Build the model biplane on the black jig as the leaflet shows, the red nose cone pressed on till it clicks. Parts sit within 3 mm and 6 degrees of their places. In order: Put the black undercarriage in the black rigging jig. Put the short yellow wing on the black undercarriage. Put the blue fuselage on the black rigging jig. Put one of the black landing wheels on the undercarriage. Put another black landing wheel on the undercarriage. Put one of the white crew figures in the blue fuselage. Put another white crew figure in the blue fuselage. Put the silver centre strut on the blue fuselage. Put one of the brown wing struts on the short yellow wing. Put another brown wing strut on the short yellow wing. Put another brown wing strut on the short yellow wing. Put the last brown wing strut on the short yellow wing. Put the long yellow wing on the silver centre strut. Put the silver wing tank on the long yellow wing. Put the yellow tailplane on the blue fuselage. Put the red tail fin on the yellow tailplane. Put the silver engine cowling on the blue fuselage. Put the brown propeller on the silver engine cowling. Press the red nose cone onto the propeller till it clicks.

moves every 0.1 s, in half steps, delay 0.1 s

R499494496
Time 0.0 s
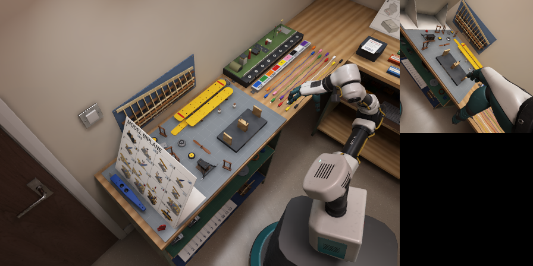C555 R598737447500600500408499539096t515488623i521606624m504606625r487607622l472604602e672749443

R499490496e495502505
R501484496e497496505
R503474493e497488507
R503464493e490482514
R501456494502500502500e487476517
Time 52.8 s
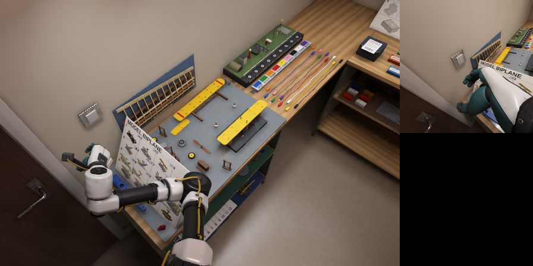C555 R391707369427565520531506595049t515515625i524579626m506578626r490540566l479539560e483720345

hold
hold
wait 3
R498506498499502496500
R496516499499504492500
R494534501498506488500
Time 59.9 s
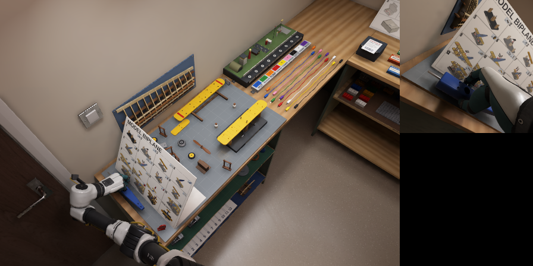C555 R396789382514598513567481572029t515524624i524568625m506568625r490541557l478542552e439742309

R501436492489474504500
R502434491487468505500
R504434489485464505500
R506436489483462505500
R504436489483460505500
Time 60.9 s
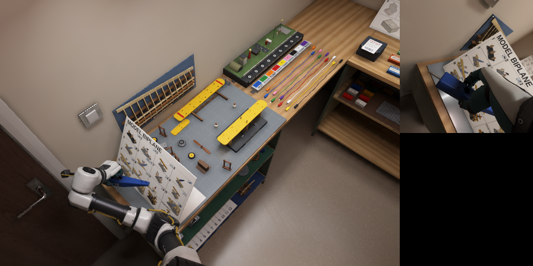C555 R397760377504600493516506598029t515524624i524568625m506568625r490543556l478542551e458742323

R504436489483462505500
R504438489483462505500
R504436491483462505500
R504436489483462507500
R502436489483464507500
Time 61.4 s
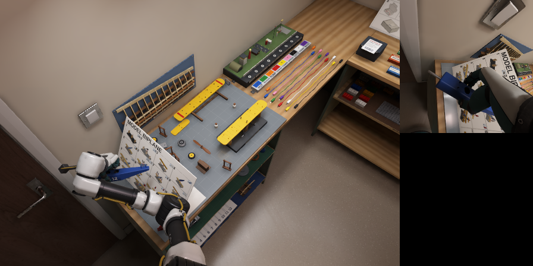C555 R398745374505598481483520596029t515524624i524568625m506568625r490543556l478542551e467731336

R502438489483464505500
R500438490483462505500
R500436490483462507500
R502436489481462508500
R502438489481462506500
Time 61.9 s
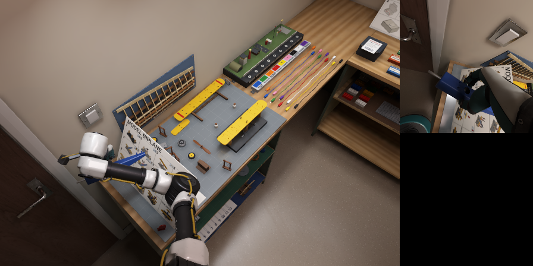C555 R399731372509595469453531582029t515524624i524568625m506568625r490543556l478542551e475715347

R500440490483464505500
R500446490487468505500
R500454490489474504500
R501468492491480504500
R499478494492488503500
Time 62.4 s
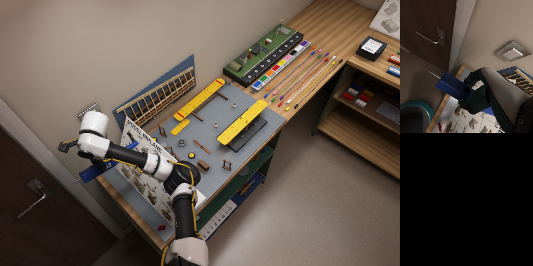C555 R399718370515591461432538562029t515524624i524568625m506568625r490543556l478542551e473709349

R501486496496494501500
hold
hold
R500496498
hold
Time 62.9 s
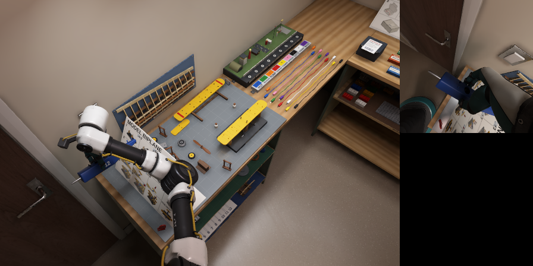C555 R399717369517590459429540558029t515524624i524568625m506568625r490543556l478542551e471708349

hold
B499498499
B497495498
B496492498
B495489497
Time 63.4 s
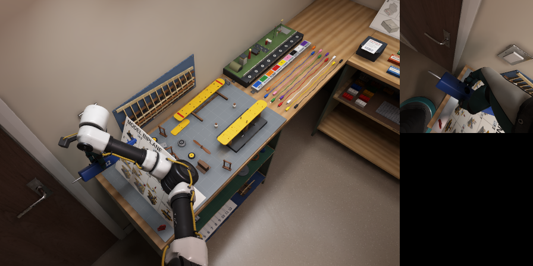C555 R401717371517590459429540559029t515524624i524568625m506568625r490543556l478542551e473708351

B493486496
B492484495
B491482495
B489480494
B488477493
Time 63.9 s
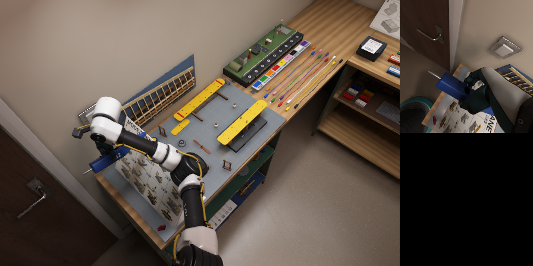C555 R410717380516590459430540560029t515524624i524568625m506568625r490543556l478542551e481708358

B487475492
B486473491
B485471491
B484469490
B483467490
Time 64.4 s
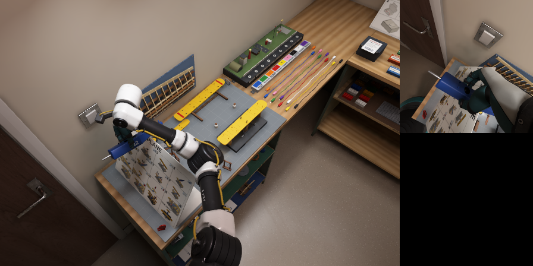C555 R425717394514590458432540562029t515524624i524568625m506568625r490543556l478542551e496708370

B482465489
B482464489
B481463489
B480462488
B479461488
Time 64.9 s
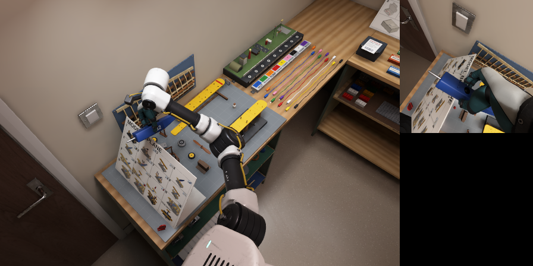C555 R446717412513590458435540565029t515524624i524568625m506568625r490543556l478542551e516708384

B479460488
B479460488
B479459487
B479459487
B479459487
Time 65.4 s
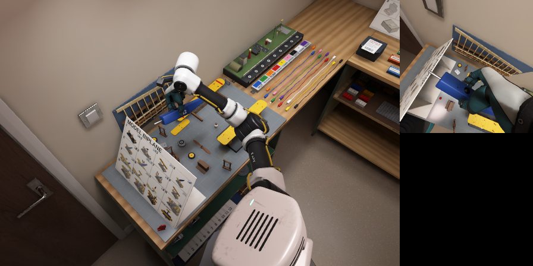C555 R470717430511590457438540568029t515524624i524568625m506568625r490543556l478542551e539708400

B479460487
B479459487
B479460488
B479460488
B480461488
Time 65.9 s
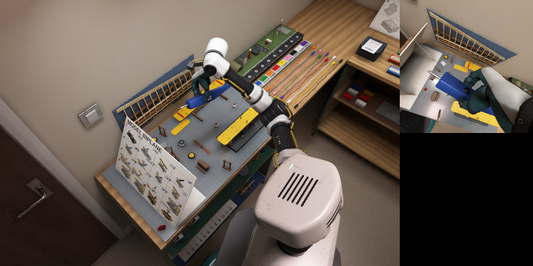C555 R495717448509590457441540570029t515524624i524568625m506568625r490543556l478542551e562708415

B481463488
B481464489
B481465489
B483466490
B484467490
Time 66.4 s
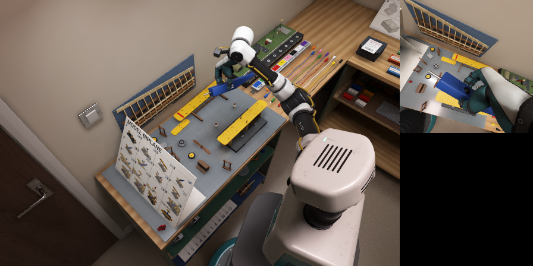C555 R518717462507590457444540573029t515524624i524568625m506568625r490543556l478542551e584708427

B485470491
B485472491
Rt501522493m500490497 B486474492
B488476492
B489478493
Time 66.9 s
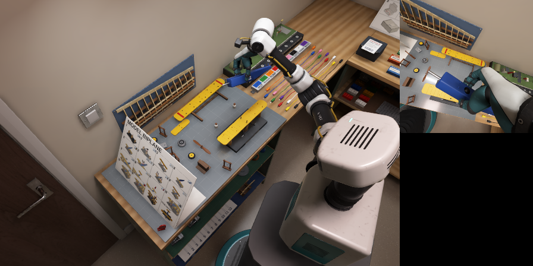C555 R536717473506590456446540574029t514524624i524568625m506569625r490543556l478542551e600708435

B490481494
B491483495
B493486496
B494488496
B495491497
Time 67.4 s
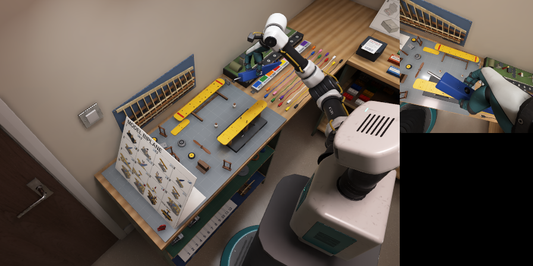C555 R547717479505590456447540575029t514524624i524568625m506569625r490543556l478542551e610708440

B497493498
B498496499
hold
hold
hold
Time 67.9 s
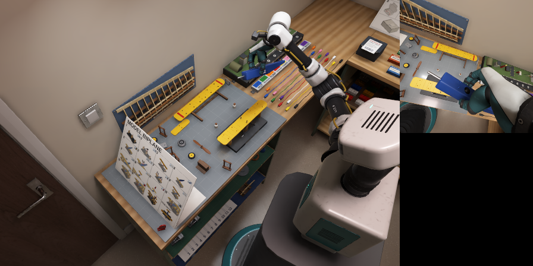C555 R549717481505590456448540576029t514524624i524568625m506569625r490543556l478542551e613708441

hold
hold
hold
hold
Rt503522494i498487497
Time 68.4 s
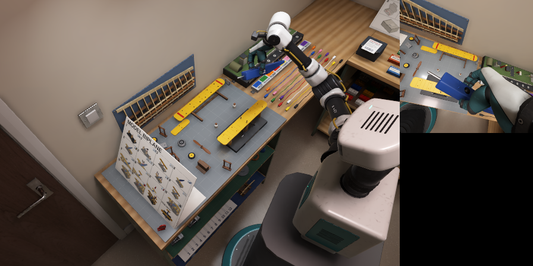C555 R549717481505590456448540575029t514524624i524568625m506569625r490543556l478542551e613708441

R499496496
R499500494500496500500
R499504494500490500500
R497510492498482502500
R494516491498476502500
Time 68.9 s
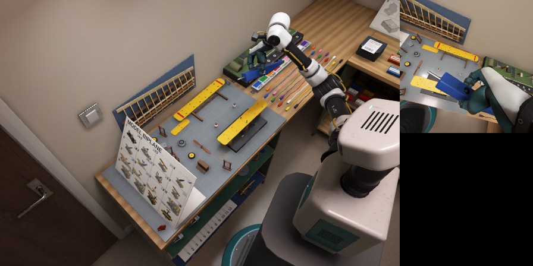C555 R549718480507590456443540572029t515524624i523568626m506568625r490543556l478542551e613709441

R494522487498468502500
R493526485496464503500
R493528485497462505500
R493528485497460507500
R493530483499460508500
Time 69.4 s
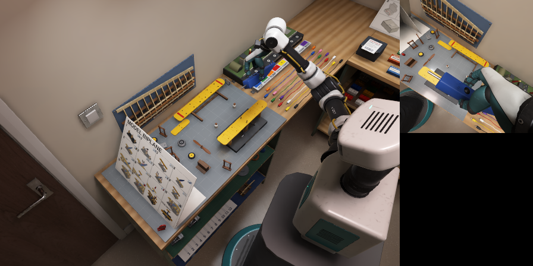C555 R548725478518589458423539551029t515524624i523568626m506568625r490543556l478542551e612711440

R493530483499460508500
R493530485498462509500
R491528485498462511500
R491528485498462513500
R491530483501462514500
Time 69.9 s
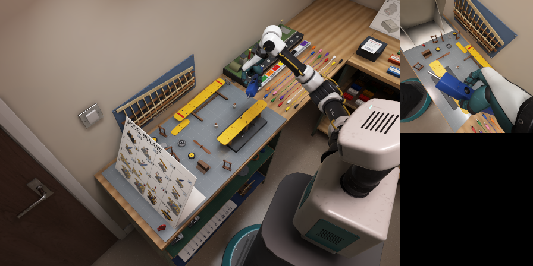C555 R546734475524590464408533521029t515524624i523568626m506568625r490543556l478542551e611715439

R491530483501462514500
R491530483501462514500
R491528485499462516500
R491530485499464516500
R491530483501464518500
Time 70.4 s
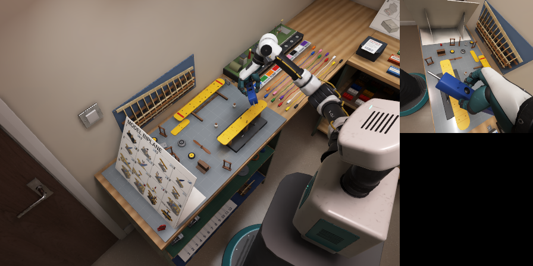C555 R544742472522593471403520490029t515524624i523568626m506568625r490543556l478542551e610718438

R491530483502464520500
R491528483502466522500
R491528483502466522500
R489530484502468522500
R489528484502468524500
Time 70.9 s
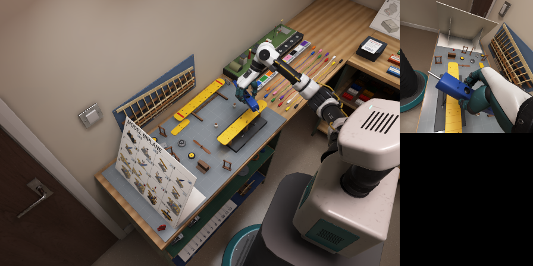C555 R541751469513597478408504462029t515524624i523568626m506568625r490543556l478542551e610721436

R489528482503468526500
R489528484505470526500
R487530482505470526500
R487528482503472526500
R489530484502476524500
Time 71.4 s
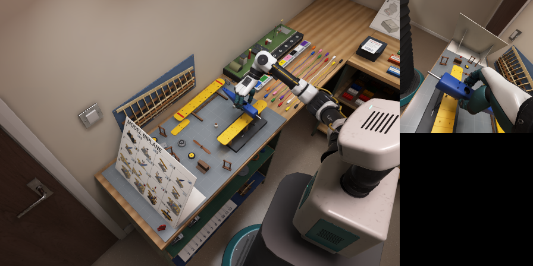C555 R537759465497598482422487439029t515524624i523568626m506568625r490543556l478542551e610725434

R492528487504482520500
R494526489503486516500
R497520492502490510500
R499514494
R499508496
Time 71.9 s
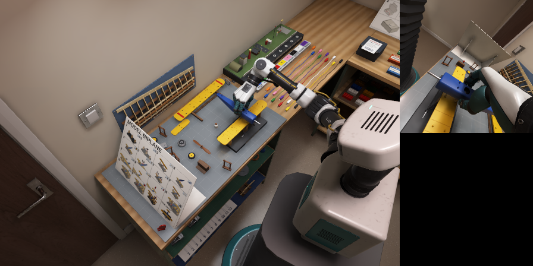C555 R535765463488598483431479430029t515524624i523568626m506568625r490543556l478542551e609728432

hold
hold
hold
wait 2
R502502498502500502500
R504508497505500503500
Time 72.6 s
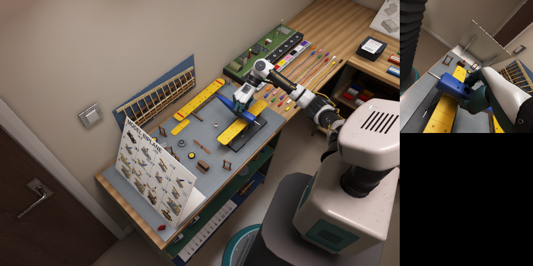C555 R535766463487598483431479430029t515524624i523568626m506568625r490543556l478542551e609728432

R504510497505502503500
R502506498
R502504498
hold
R499504496
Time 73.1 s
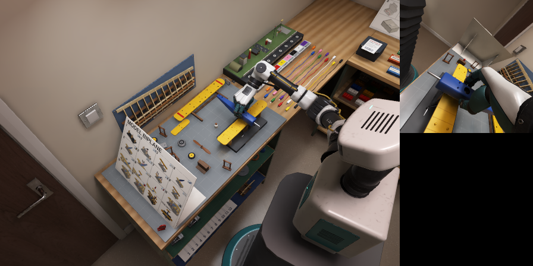C555 R536769464486598485431479430029t515524624i523568626m506568625r490543556l478542551e610729431

R499504496
R500504498
R502502498
hold
hold
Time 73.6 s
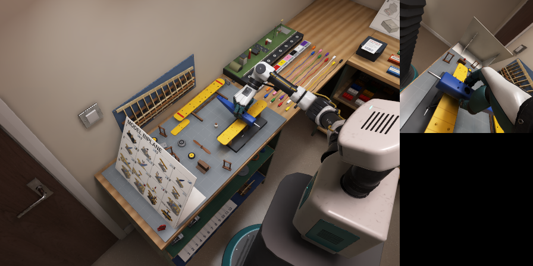C555 R535770464486598485431479430029t515524624i523568626m506568625r490543556l478542551e610729431

hold
R500496498
R502492498
R502486498
R500484498
R499486496
hold
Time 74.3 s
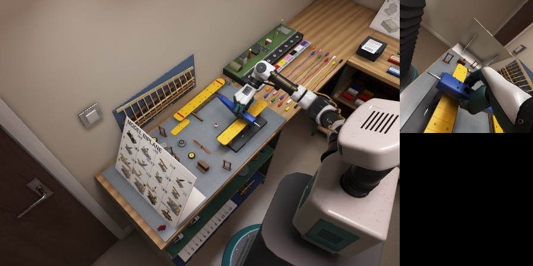C555 R536768464486598485431479431029t515524624i523568626m506568625r490543556l478542551e610728432

hold
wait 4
R500498498500498498500
R500500498499498496500
R499502496
R499502496
